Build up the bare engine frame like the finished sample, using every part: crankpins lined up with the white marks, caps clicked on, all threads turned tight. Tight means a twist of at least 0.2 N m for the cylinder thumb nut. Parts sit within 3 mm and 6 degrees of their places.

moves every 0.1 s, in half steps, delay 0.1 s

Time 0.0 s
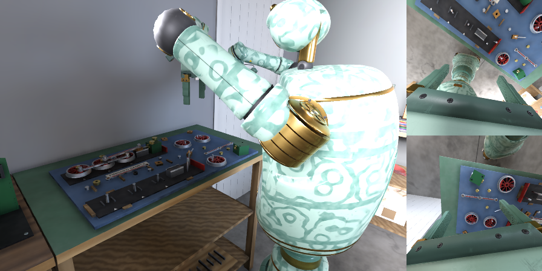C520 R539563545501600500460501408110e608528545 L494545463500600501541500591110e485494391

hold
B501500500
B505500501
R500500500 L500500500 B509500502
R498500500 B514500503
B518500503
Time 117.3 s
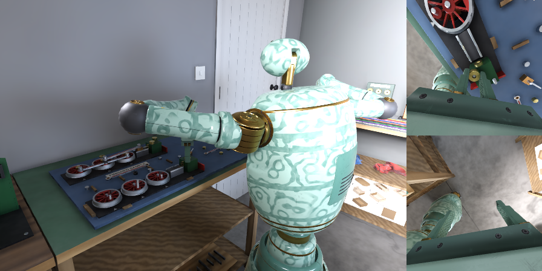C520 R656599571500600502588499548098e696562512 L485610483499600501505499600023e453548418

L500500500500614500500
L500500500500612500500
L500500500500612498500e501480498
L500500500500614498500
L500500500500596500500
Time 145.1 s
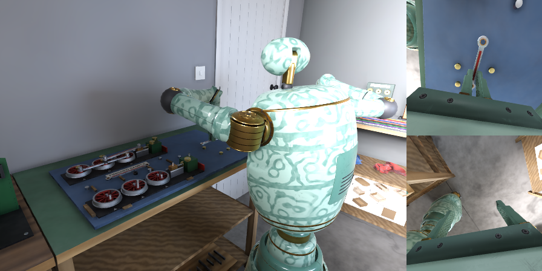C520 R656599571500600502588499548098e696562512 L511607534499600502429498570009e473548475

L423478393498502499500
L419494386
L418498384
L418500384498500499500
L419500386
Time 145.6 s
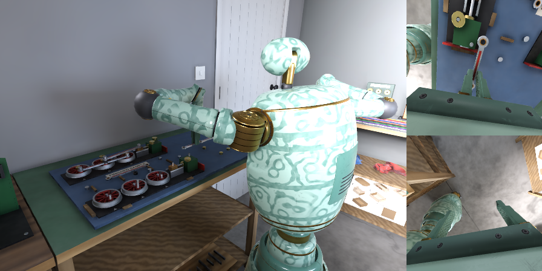C520 R656599571500600502588499548098e696562512 L491602506500600502429499571009e457545445

L419500388
L419500386
L418500384498502500500
L419500386
L417502386
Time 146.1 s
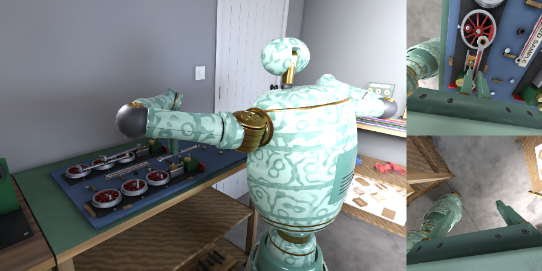C520 R656599571500600502588499548098e696562512 L469603477500600501430499572009e455548408

L417502388
L419502388
L419500388500502498500
L426500399
L438502414498500500500
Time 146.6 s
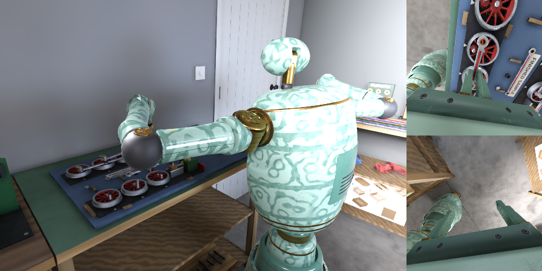C520 R656599571500600502588499548098e696562512 L448603448501600502431500572009e466556379

L454508437
L469512458
L484516477
L494516491
L500510498
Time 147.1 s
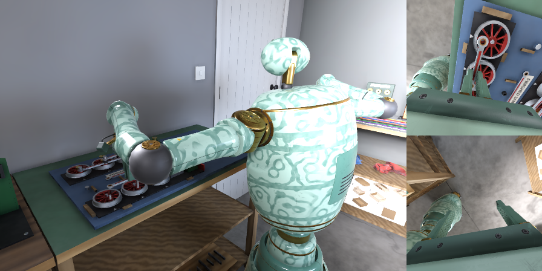C520 R656599571500600502588499548098e696562512 L439606435501600501431500572009e472560371

hold
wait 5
L498500500
L496504499500500502500
L494506499
L498508499
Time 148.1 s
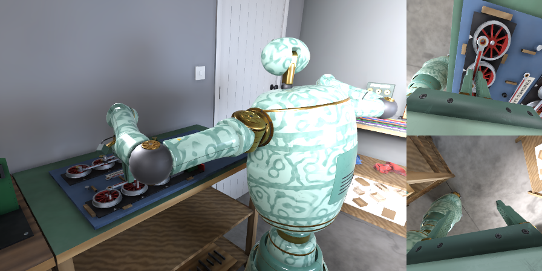C520 R656599571500600502588499548098e696562512 L438608435500600500431500572009e472560371

L500508500
L500508500
L500508500
L500510500
L502510500
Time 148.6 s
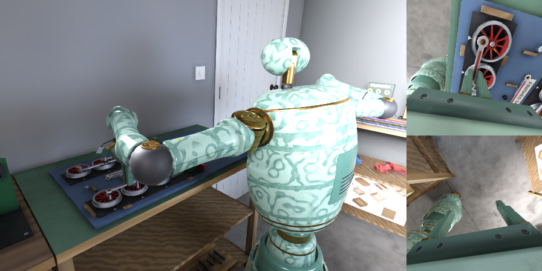C520 R656599571500600502588499548098e696562512 L438610435500600501431499572009e472561371

L502508500
L500508500
L500508500
L500508500
L500508500
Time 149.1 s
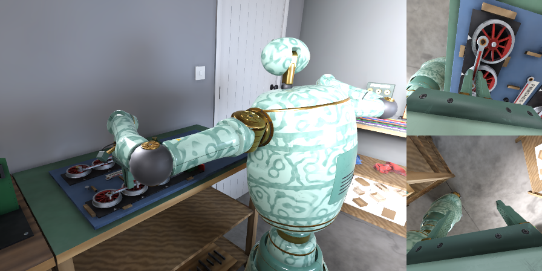C520 R656599571500600502588499548098e696562512 L438613435500600501431499572009e472561371

L500510498
L502510500
L502508500
L500508500
L500506500
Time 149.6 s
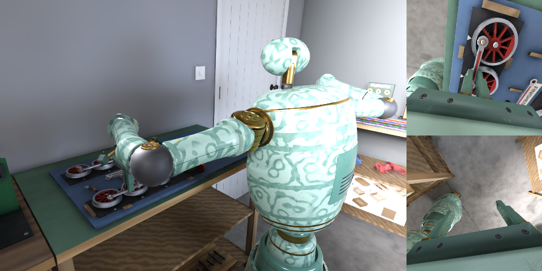C520 R656599571500600502588499548098e696562512 L438616435499600501431499572009e472561371

hold
hold
L500502500500500500511
hold
hold
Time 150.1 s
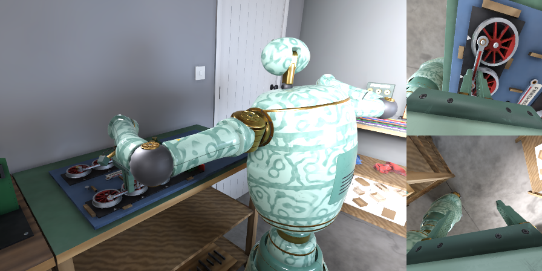C520 R656599571500600502588499548098e696562512 L437616435499600501431499572020e472561371

hold
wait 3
L500484500
L498470500500500500510
L484460504
L464458511
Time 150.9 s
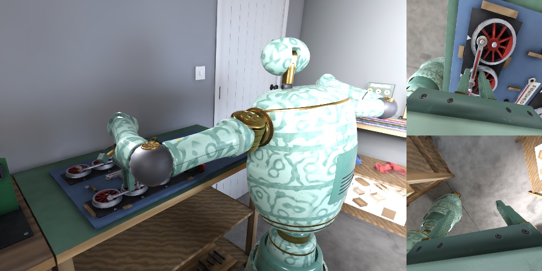C520 R656599571500600502588499548098e696562512 L437614435499600501431499572020e472561371

L437472519
L412488526
L389498533e452468573
L377500536e450464590
L381502535499500504500
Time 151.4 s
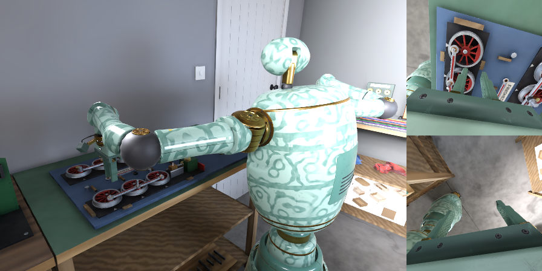C520 R656599571500600502588499548098e696562512 L419608441500600501431500572030e463556383

L398510529
L423524523
L450536514
L473534507
L488524501
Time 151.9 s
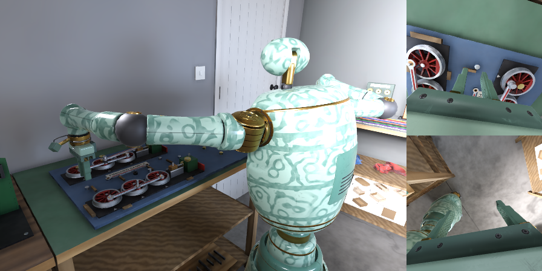C520 R656599571500600502588499548098e696562512 L396612448500600501431499572030e455553405

L498512499
hold
hold
hold
hold
hold
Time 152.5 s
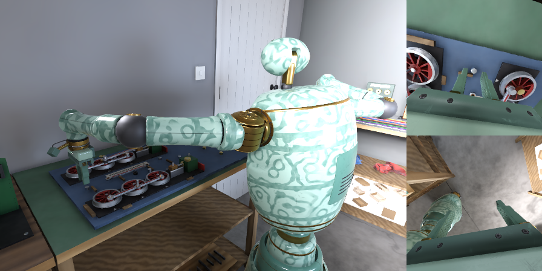C520 R656599571500600502588499548098e696562512 L394615448499600501431499572030e454554406

hold
L500506502
L502516501
L502528501502502500500
L502534501
L502530500
L502518500
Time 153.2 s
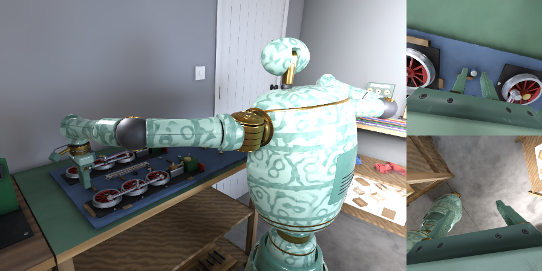C520 R656599571500600502588499548098e696562512 L394621449499600501431498573030e454557407

L502508500
L500502500
hold
hold
L500498500500500500470
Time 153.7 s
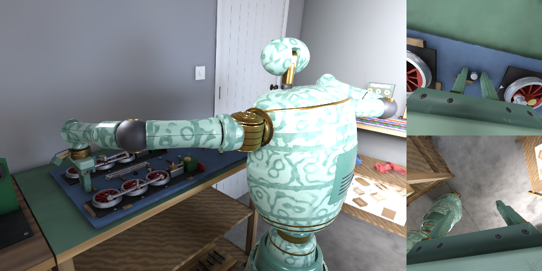C520 R656599571500600502588499548098e696562512 L394624449499600501431498573030e454558407

hold
hold
L500500500
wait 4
L500486500
L502468500
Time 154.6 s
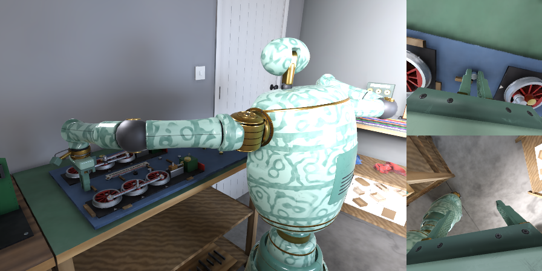C520 R656599571500600502588499548098e696562512 L394624449499600501431498573014e454558407

L507442494
L516426488
L534432471500500498500
L555452454
L577476434
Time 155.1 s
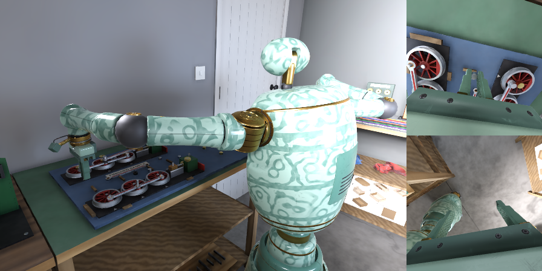C520 R656599571500600502588499548098e696562512 L398609446499600501431498573014e456552400

L593492424
L595500424
L584502432499498496500
L564508450
L541514465
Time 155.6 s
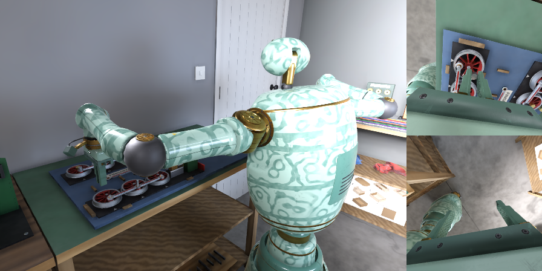C520 R656599571500600502588499548098e696562512 L420606428499600501431498572014e469559374

L522518482
L508518492
L501512498
hold
hold
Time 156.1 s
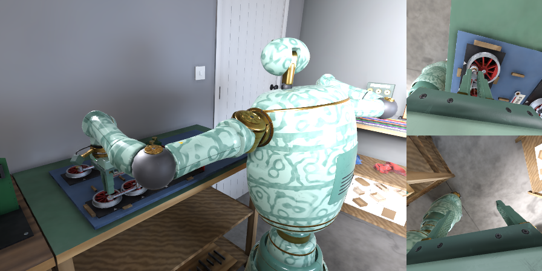C520 R656599571500600502588499548098e696562512 L425610423500600501431499572014e474562369

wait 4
L500502500
L498506499500500502500
L497508497
L499510496
L500510498
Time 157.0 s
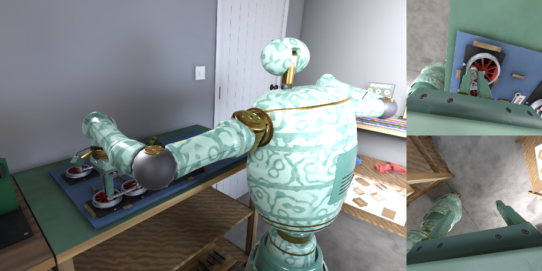C520 R656599571500600502588499548098e696562512 L425611423499600501431499572014e474562369

L500510500
L500508500
L500510500
L500512500
L498516500
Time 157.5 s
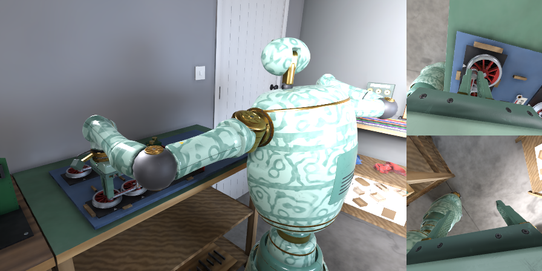C520 R656599571500600502588499548098e696562512 L425613422499600501431499572014e474562369

L498520500
L498516500
L498500500
L498498500
hold
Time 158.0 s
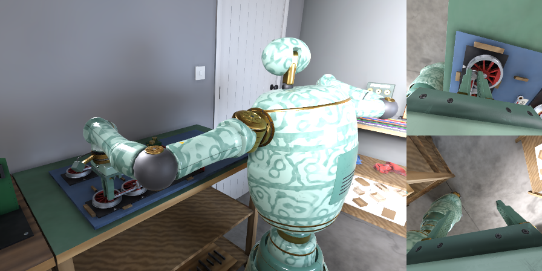C520 R657599571500600502588499548098e696562512 L425615423499600501431499572013e474562369

hold
hold
hold
L498500500500500502511
L498498500
R500500500
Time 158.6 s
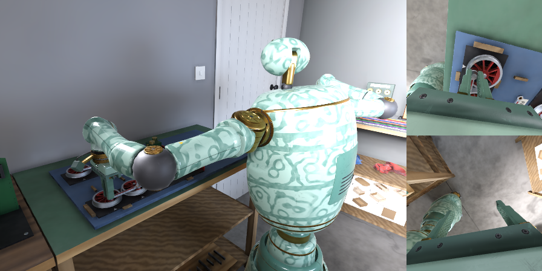C520 R656599571500600502588499548098e696562512 L425614423499600501431499572013e474562369

hold
hold
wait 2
L502486500
L504470501500500500508
L513456511
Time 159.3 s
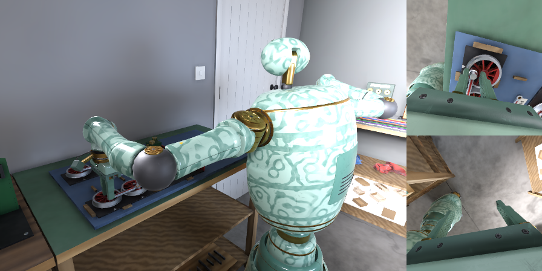C520 R656599571500600502588499548098e696562512 L425613423499600501431498572024e474562368

L525450527
L543462549
L560482570
L576496584500498498500
L587500596
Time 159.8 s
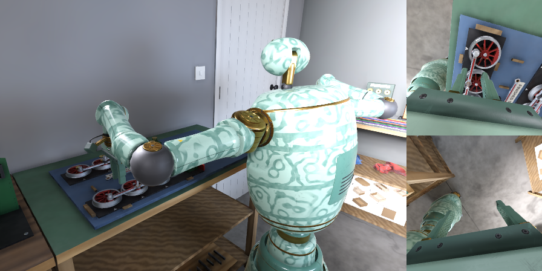C520 R656599571500600502588499548098e696562512 L433604432498600501431498572032e472560371

L592500601
L595500605500498500500e455470569
L593500603e452462582
L593500605501498498500
L593500603501498498500
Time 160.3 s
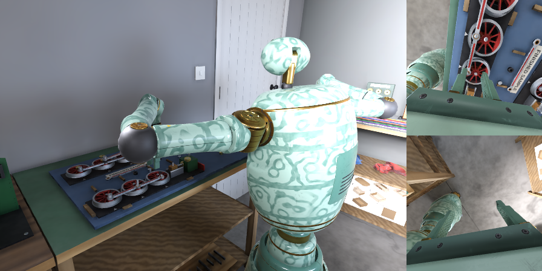C520 R656599571500600502588499548098e696562512 L457604459498600500429499571032e461553387

L590500602
L593500603502498500500
L593500605
L594500607
L591500605501498498500
